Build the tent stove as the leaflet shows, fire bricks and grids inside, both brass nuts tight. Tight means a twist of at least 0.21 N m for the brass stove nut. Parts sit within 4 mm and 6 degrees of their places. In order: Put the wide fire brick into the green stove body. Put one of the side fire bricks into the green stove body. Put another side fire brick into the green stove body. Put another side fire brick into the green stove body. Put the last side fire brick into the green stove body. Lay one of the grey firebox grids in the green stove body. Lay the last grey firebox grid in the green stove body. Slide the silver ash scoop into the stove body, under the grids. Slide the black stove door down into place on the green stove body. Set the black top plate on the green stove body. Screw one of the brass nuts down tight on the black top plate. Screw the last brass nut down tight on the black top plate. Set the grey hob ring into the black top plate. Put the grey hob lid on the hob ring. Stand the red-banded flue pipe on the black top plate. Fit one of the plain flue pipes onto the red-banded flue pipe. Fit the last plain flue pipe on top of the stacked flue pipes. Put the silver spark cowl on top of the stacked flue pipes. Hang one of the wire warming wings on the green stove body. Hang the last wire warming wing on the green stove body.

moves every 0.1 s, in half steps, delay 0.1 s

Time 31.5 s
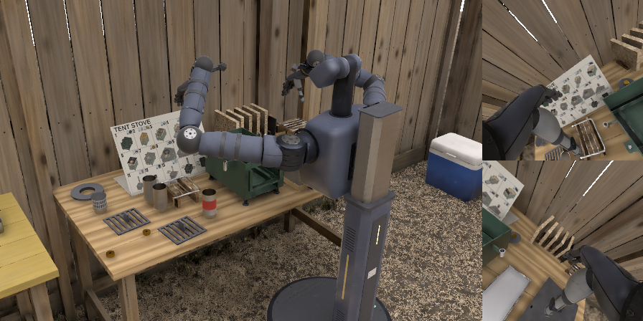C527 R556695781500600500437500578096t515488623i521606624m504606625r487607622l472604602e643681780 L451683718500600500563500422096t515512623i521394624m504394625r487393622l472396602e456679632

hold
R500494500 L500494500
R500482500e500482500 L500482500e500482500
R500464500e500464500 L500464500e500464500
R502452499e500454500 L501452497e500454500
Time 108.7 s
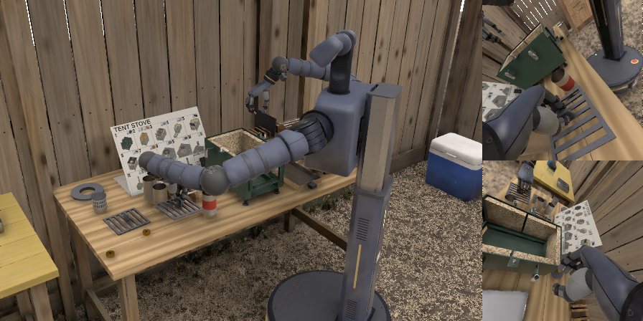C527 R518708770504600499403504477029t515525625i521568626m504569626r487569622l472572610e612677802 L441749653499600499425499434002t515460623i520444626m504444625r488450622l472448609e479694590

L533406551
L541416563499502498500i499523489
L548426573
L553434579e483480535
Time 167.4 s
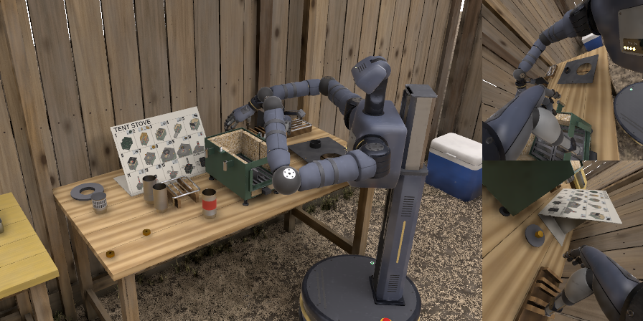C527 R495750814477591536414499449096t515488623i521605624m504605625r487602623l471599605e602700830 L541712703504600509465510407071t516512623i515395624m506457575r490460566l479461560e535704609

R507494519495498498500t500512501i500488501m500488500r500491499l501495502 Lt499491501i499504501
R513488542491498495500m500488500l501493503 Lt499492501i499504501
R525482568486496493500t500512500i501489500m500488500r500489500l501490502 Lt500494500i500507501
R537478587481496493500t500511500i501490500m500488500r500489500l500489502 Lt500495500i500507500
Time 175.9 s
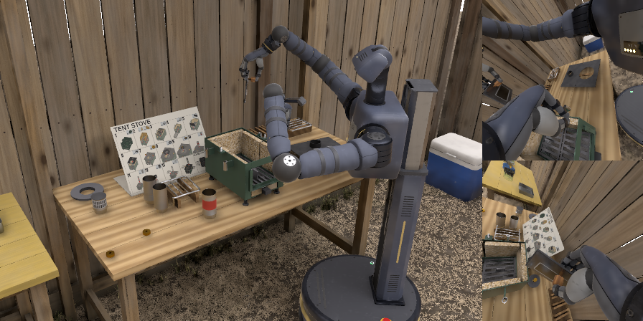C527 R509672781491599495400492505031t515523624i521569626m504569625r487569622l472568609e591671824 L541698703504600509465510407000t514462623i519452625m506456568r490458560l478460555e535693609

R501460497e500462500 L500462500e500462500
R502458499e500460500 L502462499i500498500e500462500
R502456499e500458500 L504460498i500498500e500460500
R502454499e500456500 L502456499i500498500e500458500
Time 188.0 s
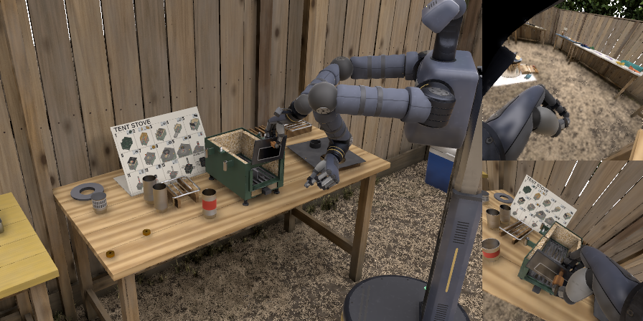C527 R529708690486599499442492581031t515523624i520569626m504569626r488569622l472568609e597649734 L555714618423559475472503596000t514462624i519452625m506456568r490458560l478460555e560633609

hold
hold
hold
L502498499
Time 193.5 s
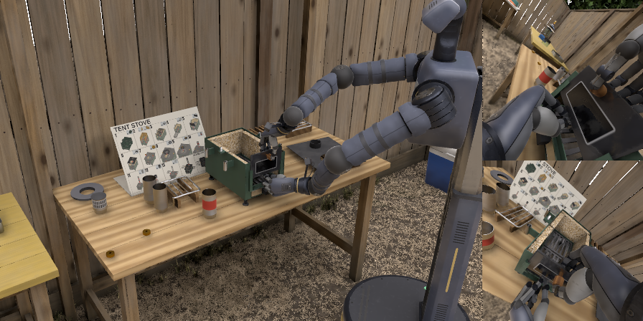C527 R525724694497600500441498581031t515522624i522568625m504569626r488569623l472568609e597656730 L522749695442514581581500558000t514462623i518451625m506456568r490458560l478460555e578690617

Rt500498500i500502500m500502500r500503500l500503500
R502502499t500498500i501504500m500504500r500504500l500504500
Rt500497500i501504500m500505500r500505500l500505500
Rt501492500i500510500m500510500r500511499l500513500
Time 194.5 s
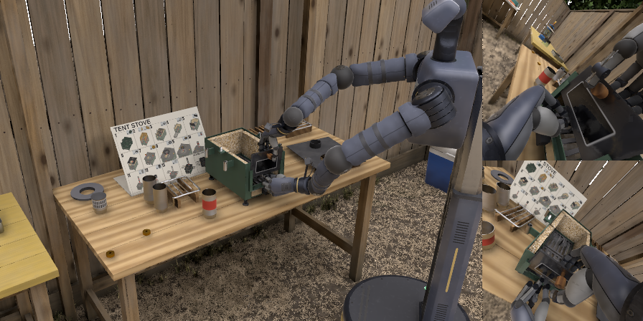C527 R525724694497600500441499581053t515512624i521580626m504581626r488581622l473583610e597656730 L522748695442514581581500558000t514462623i518451625m506456568r490458560l478460555e578689617

R502482499 L502510499
R500466500 L501520497i500499500
R500460500 L503524496501498497500
R503460501 L505520496i500499500
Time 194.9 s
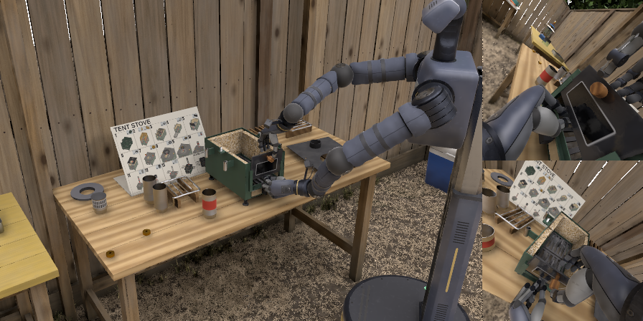C527 R525719694497600500441498581052t515513624i521580626m504581626r488581622l473583610e597654730 L522751694442514581581500558000t514462623i518451625m506456568r490458560l478460555e580691618

R503460501 L506516493500500500500
R502466499 L506512490
R500478500 L509510487
L512508483e506508484
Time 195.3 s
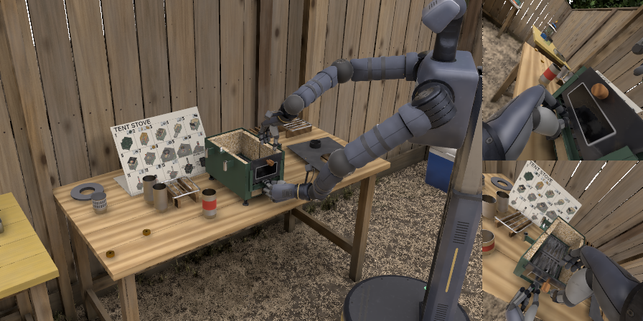C527 R525712694497600500441498581052t515513624i521580626m504581626r488581622l473583610e597650732 L523755693442514580581500558000t514462623i518451625m506456568r490458560l478460555e582693619

L516498477e502508466
L523492469
L522488467
L520486473
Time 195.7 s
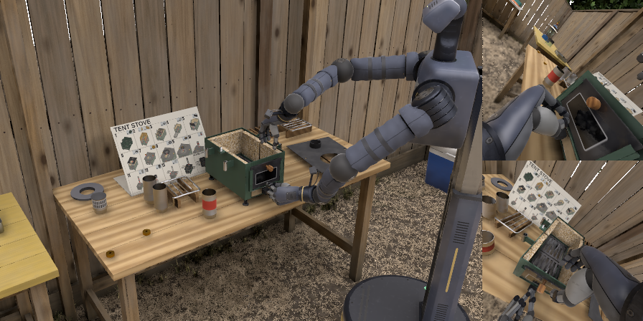C527 R525711694497600500441498581052t515513624i521580626m504581626r488581622l473583610e597650732 L527754687442514580581500559000t514462623i519451625m506456568r490458560l478460555e582694612

L513492485
R502500499 Li500498500
Li500498500
R500500500 L500500500i500498500
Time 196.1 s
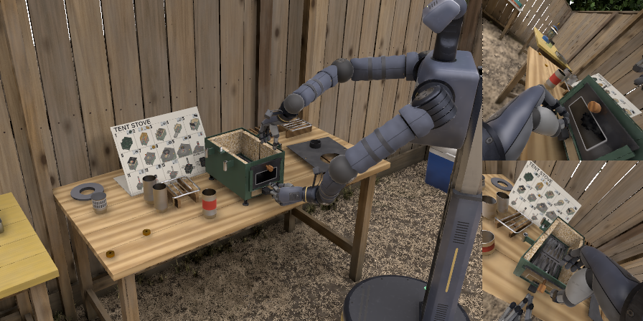C527 R525711694497600500441498581052t515513624i521580626m504581626r488581622l473583610e597650732 L529753685442514580581500559000t514462623i519451625m506456568r490458560l478460555e580693608

R503500501t500504500i500496500m500495500r500496500l500497500 L501500497t501497499i500498500
R517502508495506498500t500505500i500495500r500490500l500490500e503494516 L508494485t501502499i500493501m500500501r500501501l501500501
R535504517488512499500t500505500i500495500m500494500r500495500 L520486473t500512500i498482502m500500504r500500502l501501502
R552506526484520499500t500504500i500495500m500494500r500495500l500497500 L527470463t500518500i498477502m500500506r500500502l501501504
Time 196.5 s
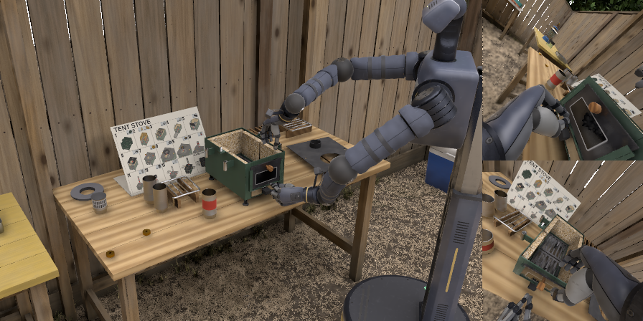C527 R528712695497600497443501582044t515517624i521576626m504576626r488574622l473576610e597650734 L531752683442514580581500558000t514463623i519450625m506456569r490459561l479460556e580693606

R568510532479524497500t500504500i500495500m500495500r500497500l500499500 L529452459t500515501i497480500r500500502
R577512537476526496500t500504500 L525432464t500507501i498490499r500500502l500500502
R580512537476528496500t500502500 L520420473t501501500r500500502
R580512537476530496500t500509498i499495499m500497499 L517420479t501499500
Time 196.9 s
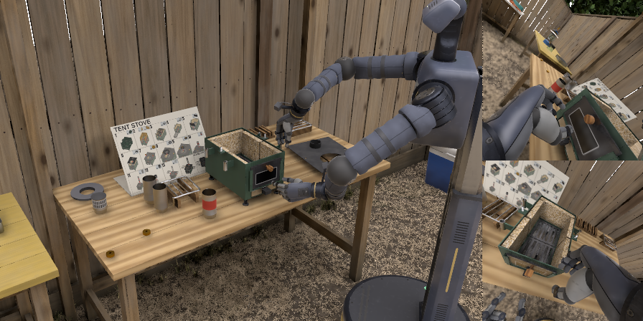C527 R542714701497598482459515590034t515521624i521571626m504571626r488571622l473574610e603653748 L536741675442514580581500559023t514479624i516427626m506456574r490459564l479461559e577687595

R580512537476528496500t500503500i500498500m500499500e551518571 L513430481r500501501
R580514537476528496500t499500500i500501500e558516570 L510446484r500501501
R580514537476528496500m500501500 L508462489
R579514536476528496500t500498500 L505480496t500499501
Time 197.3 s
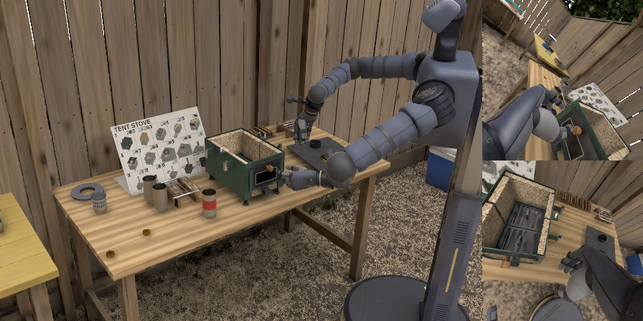C527 R560717709493594465480533592030t515525624i521570625m504570625r488571622l473573610e614657764 L539727671442514580581500559022t515479624i515427626m506456574r490460565l479461559e573680586

R579512536476528496500
R579512536476528496500 Lt500499500
R579514536476528496500
R576514535476526496500
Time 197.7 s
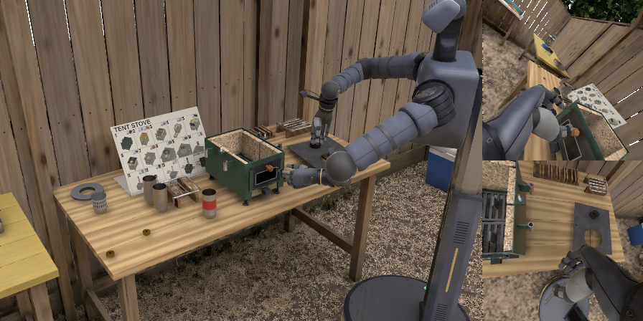C527 R576719716487586451500549587032t515523624i521571625m504570625r488571622l473573610e631662778 L539726670442514580581500558021t515477624i515427626m506456574r490460566l479461559e573678584

R570512531479524497500e584494542
R553508523485518496500
R536506516490512498500
R517504508495506498500
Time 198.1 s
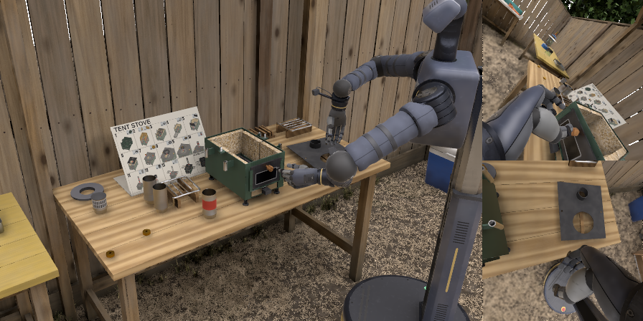C527 R589721722480579442515561578032t515523624i521571625m504570625r488571622l473573610e648662787 L540725671442514580581500558021t515477624i515427626m506456574r490460566l479461559e573678584

R505500502497502499500
hold
R500500500
hold
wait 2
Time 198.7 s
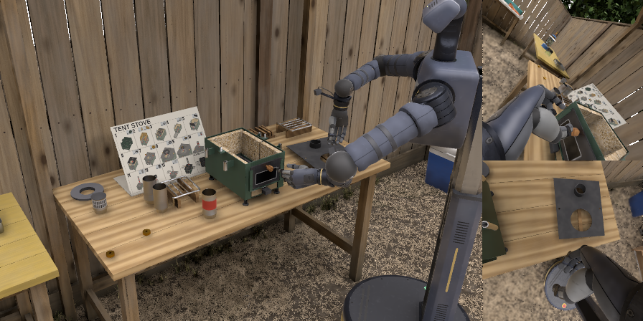C527 R591721723479578441516562577032t515523624i521571625m504570625r488571622l473573610e652662788 L539726670442514580581500558021t515477624i515427626m506456574r490460566l479461559e573678584

R500502500
hold
Lt500499500
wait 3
L498500501502498499500
L497498499505498497500e495496504
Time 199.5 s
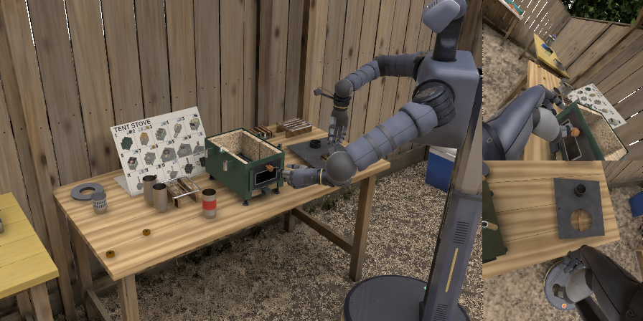C527 R591722723479578441516562577032t515523624i521571625m504570625r488571622l473573610e652662788 L539726670442514580581500559020t515477624i515427626m506456574r490460566l479461559e573678584

L496496497509496496500e497496504
L494494496513494494500
L492494497518494491500
L491492495523492492500e499500503
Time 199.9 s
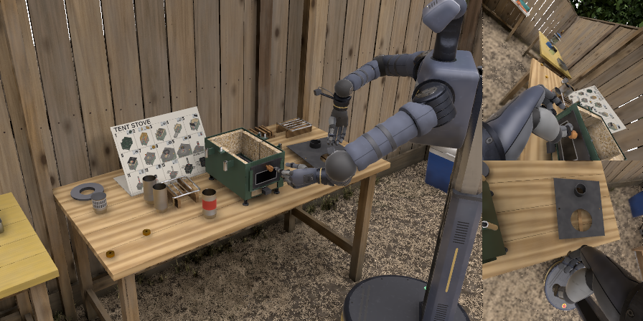C527 R591722723479578441516562577032t515523624i521571625m504570625r488571622l473573610e652662788 L538725670440510579579492561020t515477624i515427626m506456574r490460566l479461559e573678585

L489492492524490491500e496498506
L488490493528488489500e497498504
L485488492534486488500e499500503
L484488490538484486500e501502502
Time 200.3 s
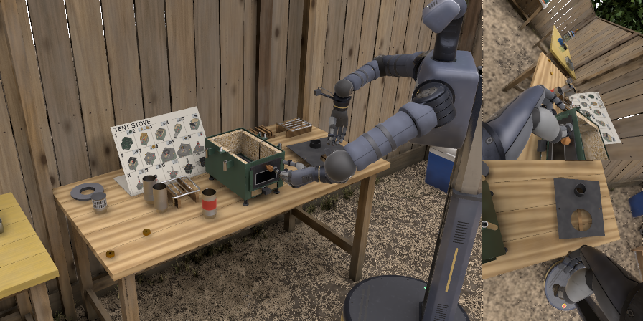C527 R591722723479578441516562577032t515523624i521571625m504570625r488571622l473573610e652662788 L535722668434499575573474564020t515477624i515427626m506456574r490460566l479461559e573678585

L485490487540482486500e501502502
L484488485544480486500e499500503
L483490484548478484500e499500503
L482490482550478485500e500500500
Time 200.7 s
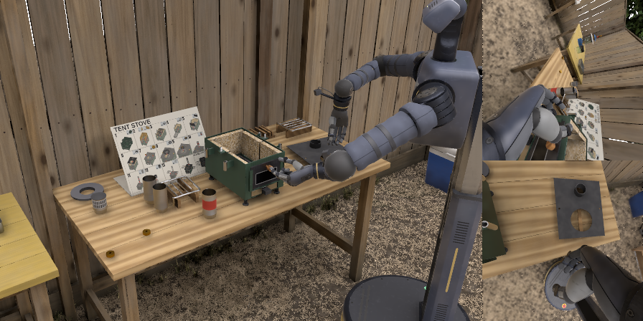C527 R591722723479578441516562577032t515523624i521571625m504570625r488571622l473573610e652662788 L532719665423484562560447560020t515477624i515427626m506456574r490460566l479461559e573678586

L484490481553476486500e501502502
L485492478558472486500e501502502
L487494477559470485500e500502504
L489498477562468486500e499500503
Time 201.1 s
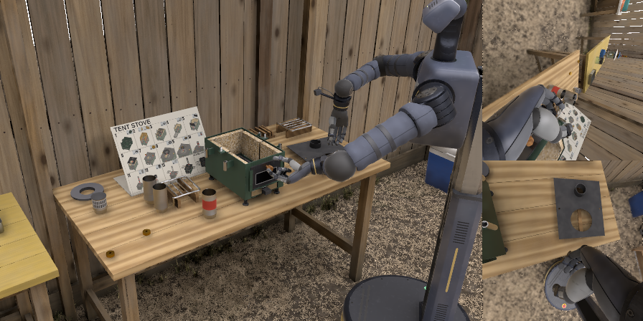C527 R591722723479578441516562577032t515523624i521571625m504570625r488571622l473573610e652662788 L528717659411472536542420542020t515477624i515427626m506456574r490460566l479461559e573679586

L491498476565466487500e499500503
L493500477566464486500e500500500
L498502477567462488500e500500500
L500506478568460490500e499500503
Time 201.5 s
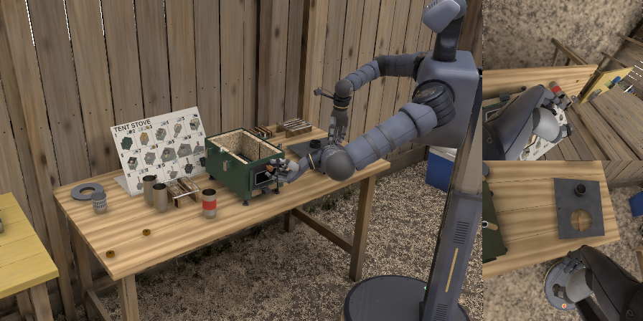C527 R591722723479578441516562577032t515523624i521571625m504570625r488571622l473573610e652662788 L526717653404473498527404507020t515477624i515427626m506456574r490460566l479461559e573679587

L503508479568458490500e499500503
L506508484571454491500e501502502
L509508487572452493500e501502502
L513510490570450493500e499500503
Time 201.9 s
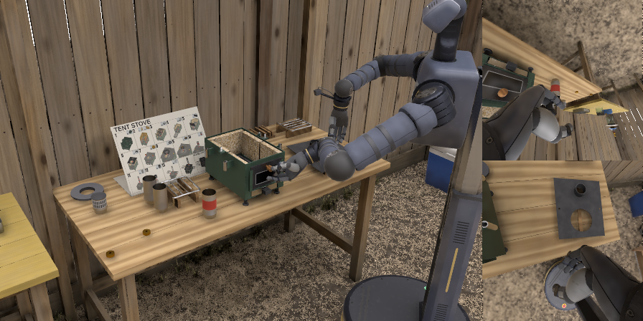C527 R591722723479578441516562577032t515523624i521571625m504570625r488571622l473573610e652662788 L527719647410491457526410465020t515477624i515427626m506456574r490460566l479461559e573679587

L516510492570448493500e499500503
L519508498568444494500e499500503
L521508503568442494500e500502504
L521506508566442495500e501502502
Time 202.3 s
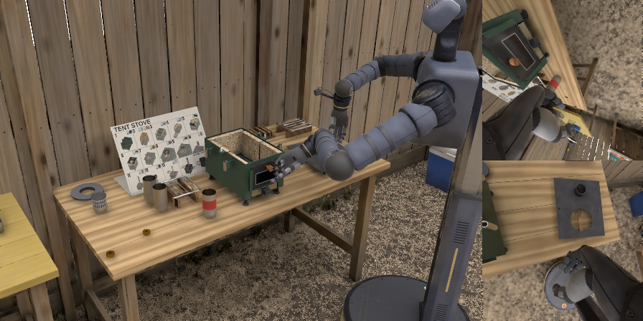C527 R591722723479578441516562577032t515523624i521571625m504570625r488571622l473573610e652662788 L531723645435525429543434438020t515477624i515427626m506456574r490460566l479461559e573679588

L523504511564440496500e501500502
L522502514562438495500e499500503
L522498518559436494500e499502503
L521494521556436496500e499502503
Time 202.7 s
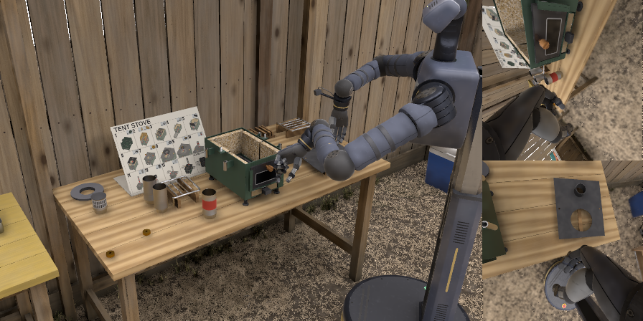C527 R591722723479578441516562577032t515523624i521571625m504570625r488571622l473573610e652662788 L538725647470562428570463439020t515477624i515427626m506456574r490460566l479461559e573679588

L521492521553436495500e501500502
L519490522551434496500e501500502
L517486523548434495500e501500502
L516482524546436494500e501502502
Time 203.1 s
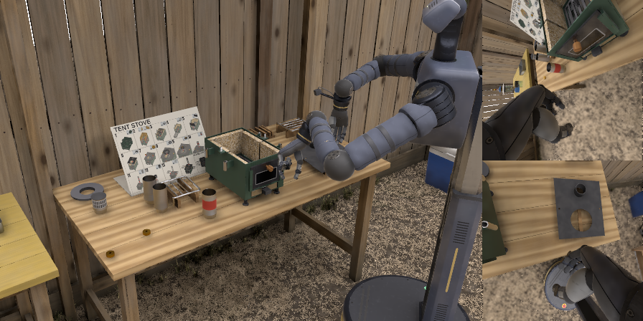C527 R591722723479578441516562577032t515523624i521571625m504570625r488571622l473573610e652662788 L543724653503587451593479468020t515477624i515427626m506456574r490460566l479461559e573679588

L512480525543436493500e499500503
L511480523539436493500e499500503
L509478520536438492500e499500503
L509476518533440491500e501502502
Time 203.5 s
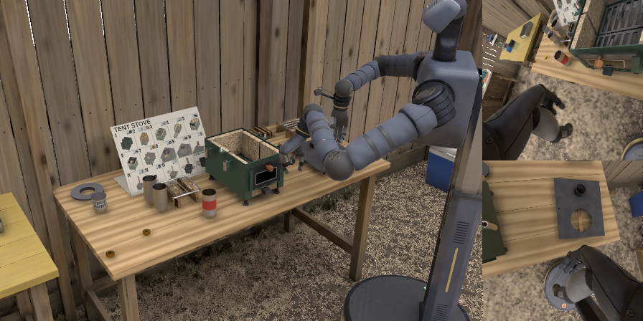C527 R591722723479578441516562577032t515523624i521571625m504570625r488571622l473573610e652662788 L547720660522597487597479508020t515477624i515427626m506456574r490460566l479461559e573679589

L506476517529442491500e499500503
L505476515526444490500e499500503
L504476514524446491500e501502502
L503476512522448490500e500500500
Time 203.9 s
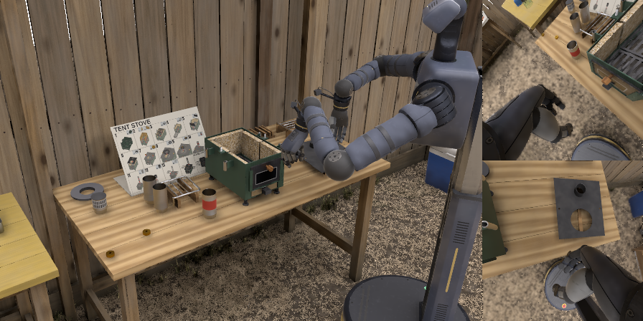C527 R591722723479578441516562577032t515523624i521571625m504570625r488571622l473573610e652662788 L548715665528594519585467542020t515477624i515427626m506456574r490460566l479461559e573680589

L504476509520450491500e500500500
L503478505518454491500e500500500
L503480505515458490500
L502480504513460490500e501502502
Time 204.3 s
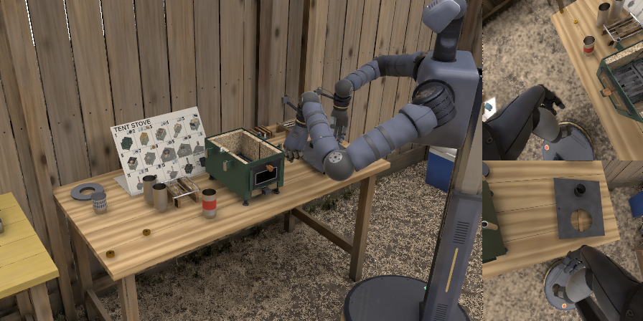C527 R591722723479578441516562577032t515523624i521571625m504570625r488571622l473573610e652662788 L549710667522588542563454563020t515477624i515427626m506456574r490460566l479461559e573680589

L502482504513462490500e497496499
L499484503512466492500e499496498
L500486500509470491500
L502486499507474492500
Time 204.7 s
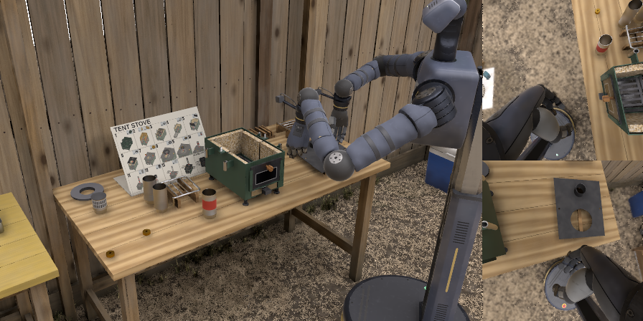C527 R591721723479578441516562577032t515523624i521571625m504570625r488571622l473573610e652662788 L549706669515582555540444573020t515477624i515427626m506456574r490460566l479461559e573680589

L502488499506478493500e497498499
L502490499505482496500e496496497
L500492500505484496500e499498498
L500494500503488496500
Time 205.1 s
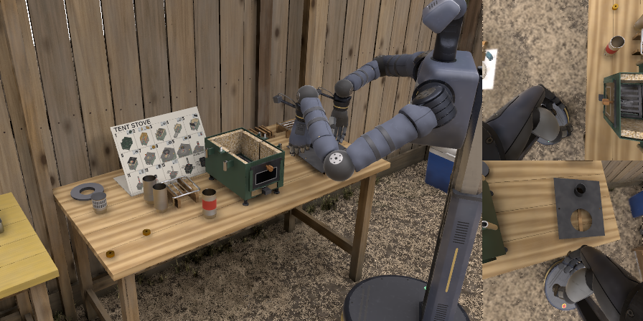C527 R591722723479578441516562577032t515523624i521571625m504570625r488571622l473573610e652662788 L549703669509579560526440575020t515477624i515427626m506456574r490460566l479461559e573680589

L500496500501492497500
hold
hold
hold
hold
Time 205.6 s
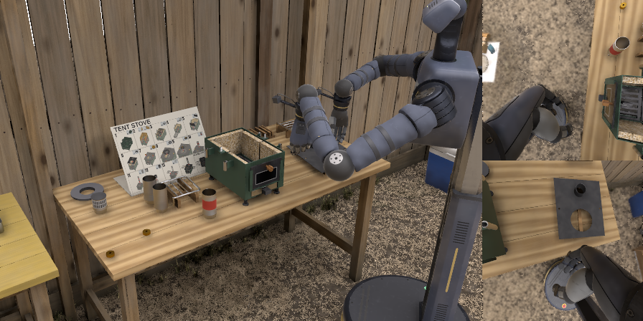C527 R591722723479578441516562577032t515523624i521571625m504570625r488571622l473573610e652662788 L549702669508579561521439576020t515477624i515427626m506456574r490460566l479461559e573680590

hold
B502500495
B507500486
B513500474
B518499463
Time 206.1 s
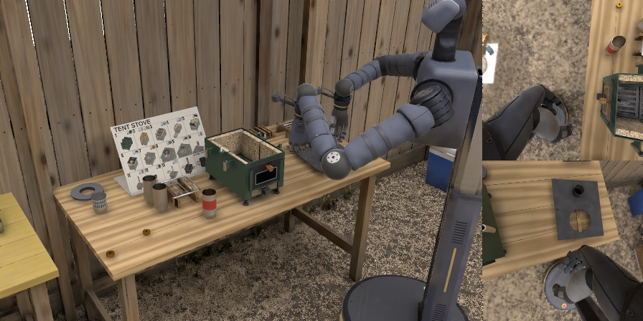C527 R591721725477578442518562577032t515523624i521571625m504570625r488571622l473573610e653662789 L548702672509578561523438575020t515476624i515427626m506456574r490460566l479461559e571680592

L498502505 B522499453
L500500504 B526499445
B530498438
R503500501 B534498431
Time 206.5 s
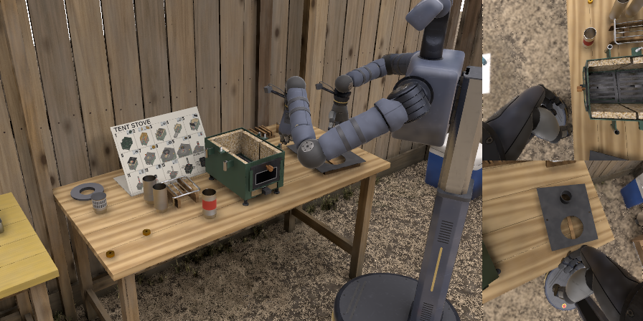C527 R593722741469578446529562573032t515523624i521571625m504570625r488571622l473573610e662662794 L542702695518579559534439571020t515476624i515427626m506456574r490460566l479461559e555680610

L500500504 B536498427
B537497424
R501500502 B538497420
B539497422
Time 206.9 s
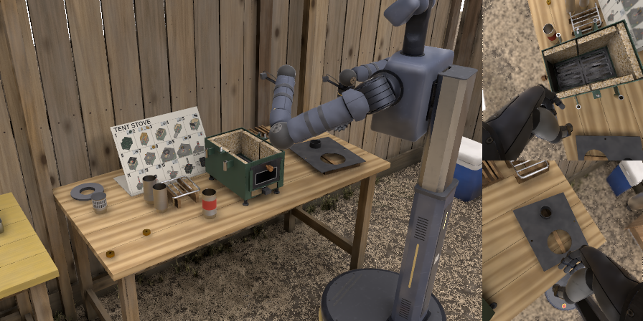C527 R601722764458578454545562564032t515523624i521571625m504570625r488571622l473573610e680662800 L540702731531579553549438562020t515477624i515427626m506456574r490460566l479461559e534680644

B538497424
B536497426
B533498431
B531498438
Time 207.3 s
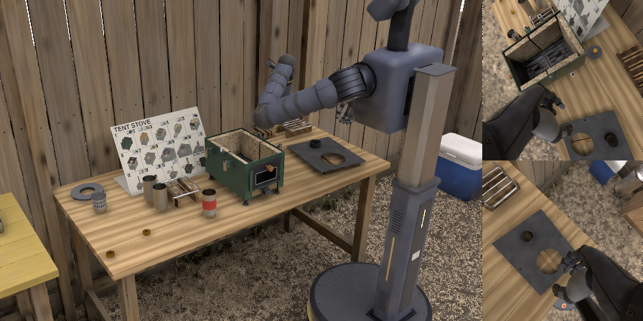C527 R613722785448578465559562552032t515523624i521571625m504570625r488571622l473573610e699662802 L547702767543579545562439549020t515477624i515427626m506456574r490460566l479461559e521680684

B527498444
B523498452
R499500498 L498500496 B518499463
B514499474
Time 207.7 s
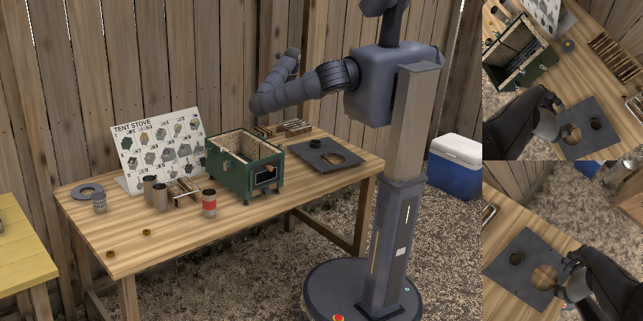C527 R625722798443578474566562542032t515523624i521571625m504570625r488571622l473573610e713662800 L557702791549579537569439538020t515477624i515427626m506456574r490460566l479461559e517680715

R496498497 B508499483
L497498495
hold
hold
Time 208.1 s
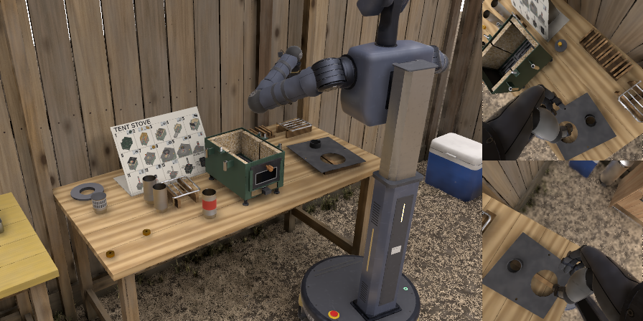C527 R627722801443578476568562539032t515523624i521571625m504570625r488571622l473573610e717662799 L559703796551579535571439536020t515477624i515427626m506456574r490460566l479461559e517680725

hold
hold
hold
hold
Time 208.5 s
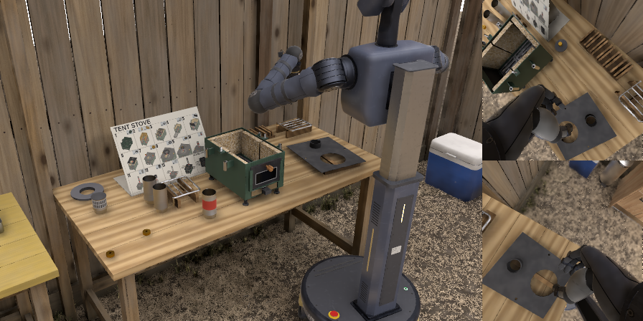C527 R628722801443578476568562539032t515523624i521571625m504570625r488571622l473573610e717662799 L559702795551579535571439535020t515477624i515427626m506456574r490460566l479461559e517680724

hold
B500500500
Lt500505501i500494501m500500504r500500502
Lt500516502i501482502m499496523r500503513l501502506
